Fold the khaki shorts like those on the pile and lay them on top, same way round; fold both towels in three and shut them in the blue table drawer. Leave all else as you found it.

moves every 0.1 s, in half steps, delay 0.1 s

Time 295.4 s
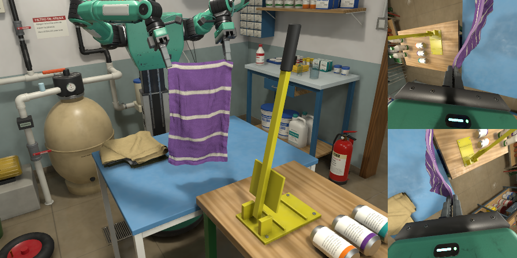C524 R474563537528589465525458413004e377514605 L527563552508590458476543587003e550511665

hold
hold
hold
hold
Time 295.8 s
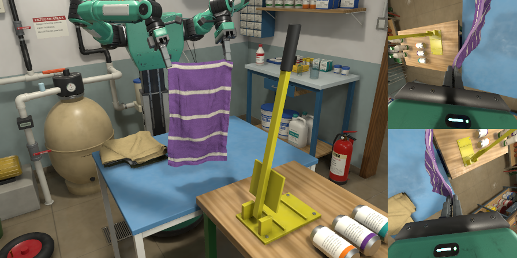C524 R474563537528589465525458413004e377514605 L527563552508590458476543587003e550511665

hold
hold
hold
hold
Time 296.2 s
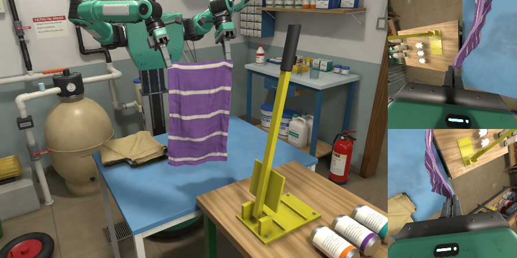C524 R474563537528589465525458413004e377514605 L527563552508590458476543587003e550511665

hold
hold
hold
B502501503
B509506516
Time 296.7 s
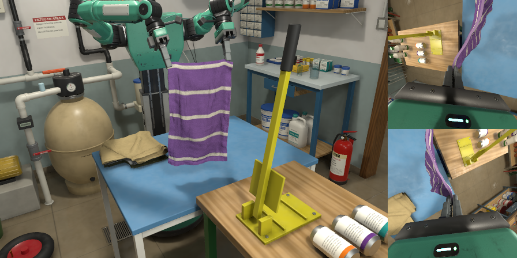C524 R474562537528589465525458413004e378514604 L527562552508590458476543587003e550511665

B519512533
B527517546
B528518548
B524515541
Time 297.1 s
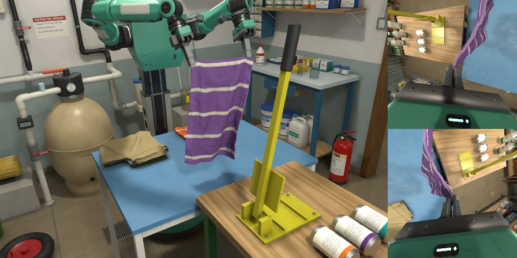C524 R502562536532589468533458416004e395514595 L553562556513590459467543584003e562511670

B514508524
hold
hold
hold
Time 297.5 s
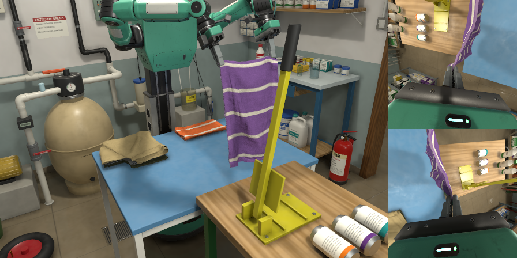C524 R520563537533589470539458418004e411513588 L570563561514591460462542582003e573510677

hold
hold
hold
hold
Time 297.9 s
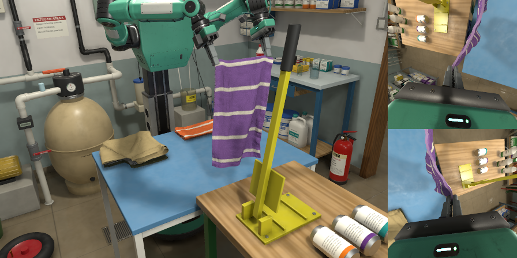C524 R518563537533589470538458418004e412514588 L568563560515591460462542582003e572511676

hold
hold
R493496504
hold
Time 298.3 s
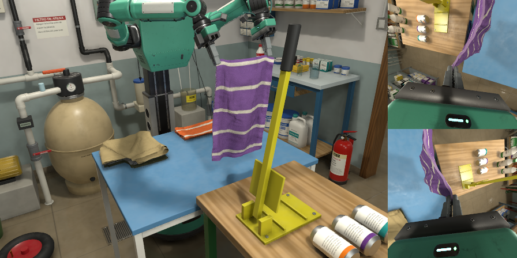C524 R518562538534589470538458418004e412514588 L568562561515590460462543582003e573510676

L504504499
hold
R500504502 L499502504
R499514496498498498500 L495506505498496498500
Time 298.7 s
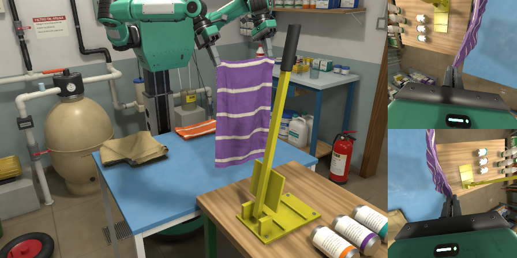C524 R519563537533589470539458418004e412514588 L569563560515591460462542582003e573511676

R500530488495494497500 L494518501497492495500
R500544482493492497500 L496532499496490493500
R499554484493492497500 L496544499496490493500
R499556494495494497500 L498550502497494495500
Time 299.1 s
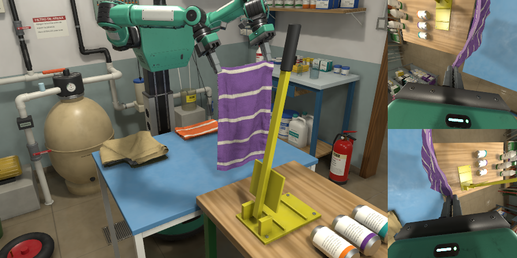C524 R519570534536588468541454421004e412518587 L568568560520589459459546579003e572511675

R495554507495498497500 L496552509495496497500e503514493
R492552520 L491550518e506512499
R484546532 L484544530e509510504
R478536541502500502500 L480538541502500502500e509506506
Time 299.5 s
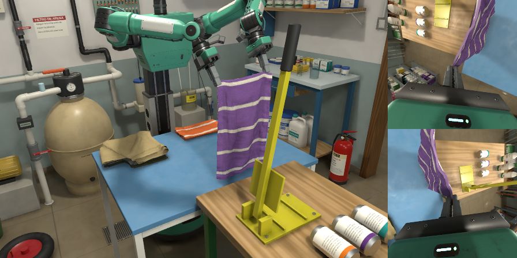C524 R518583535538586467542452423004e409522585 L567580562523588458458548577003e573513675

R475528548505500503500 L475528548505500503500
R474524550505500503500 L472524551507500503500
R472522553507500503500 L472522553507500503500
R472518555507500503500e482496500 L470518553507500505500
